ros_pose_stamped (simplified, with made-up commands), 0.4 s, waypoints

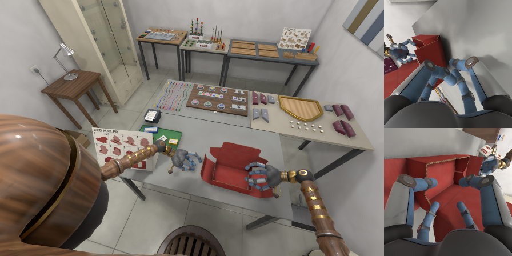R 587 -178 110, -5 82 -57, 64 46 61, 79, tips 0 -49 178, 49 0 179, 0 50 179, -49 0 179. L 536 181 71, 8 -81 -59, -61 42 -67, 55, tips 0 17 179, -13 0 139, 0 -57 179, -27 0 179. Base. Camera 104 30 1030, 60 23 -76, 36 -93 0
right_pose: {position: {x: 0.5867, y: -0.1783, z: 0.1104}, orientation: {x: -0.291, y: -0.836, z: -0.430, w: 0.180}}
right_gripper: {position: 0.0785}
right_thumb: {thumb_x: 0.0000, thumb_y: -0.0486, thumb_z: 0.1782}
right_index: {index_x: 0.0494, index_y: 0.0001, index_z: 0.1789}
right_middle: {middle_x: 0.0003, middle_y: 0.0495, middle_z: 0.1789}
right_ring: {ring_x: -0.0492, ring_y: 0.0001, ring_z: 0.1788}
left_pose: {position: {x: 0.5358, y: 0.1809, z: 0.0708}, orientation: {x: 0.306, y: -0.836, z: 0.441, w: 0.116}}
left_gripper: {position: 0.0546}
left_thumb: {thumb_x: 0.0000, thumb_y: 0.0172, thumb_z: 0.1789}
left_index: {index_x: -0.0131, index_y: 0.0002, index_z: 0.1389}
left_middle: {middle_x: 0.0000, middle_y: -0.0569, middle_z: 0.1789}
left_ring: {ring_x: -0.0269, ring_y: 0.0000, ring_z: 0.1790}
base: {forward: 0.0000, left: 0.0000, turn_left: 0.000}

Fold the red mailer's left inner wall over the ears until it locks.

right_pose: {position: {x: 0.5847, y: -0.1755, z: 0.0998}, orientation: {x: -0.290, y: -0.831, z: -0.437, w: 0.187}}
right_gripper: {position: 0.0984}
right_thumb: {thumb_x: 0.0000, thumb_y: -0.0677, thumb_z: 0.1812}
right_index: {index_x: 0.0500, index_y: 0.0001, index_z: 0.1785}
right_middle: {middle_x: 0.0002, middle_y: 0.0499, middle_z: 0.1788}
right_ring: {ring_x: -0.0702, ring_y: -0.0049, ring_z: 0.1818}
left_pose: {position: {x: 0.5312, y: 0.1629, z: 0.0480}, orientation: {x: 0.271, y: -0.845, z: 0.451, w: 0.098}}
left_gripper: {position: 0.0549}
left_thumb: {thumb_x: 0.0000, thumb_y: 0.0175, thumb_z: 0.1785}
left_index: {index_x: -0.0221, index_y: 0.0002, index_z: 0.1209}
left_middle: {middle_x: 0.0000, middle_y: -0.0568, middle_z: 0.1788}
left_ring: {ring_x: -0.0268, ring_y: 0.0000, ring_z: 0.1790}
